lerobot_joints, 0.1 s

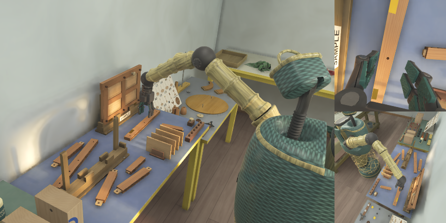R joints 124 5 -18 71 15 -55 -112, 901 -434 95, -1 0 -100, -100 2 1, 59. Torso joints 528. Base. Camera 87 1049 995, 36 -81 -46, -89 -45 8
{"j1.pos": 123.9, "j2.pos": 5.3, "j3.pos": -18.1, "j4.pos": 70.6, "j5.pos": 14.8, "j6.pos": -55.2, "j7.pos": -112.2, "grip.pos": 53, "t1.pos": 527.7, "forward.pos": 0.0, "left.pos": 0.0, "turn_left.pos": 0.0}

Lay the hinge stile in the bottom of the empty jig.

{"j1.pos": 122.4, "j2.pos": 5.8, "j3.pos": -16.9, "j4.pos": 69.4, "j5.pos": 14.1, "j6.pos": -54.1, "j7.pos": -114.3, "grip.pos": 53, "t1.pos": 527.9, "forward.pos": 0.0, "left.pos": 0.0, "turn_left.pos": 0.0}
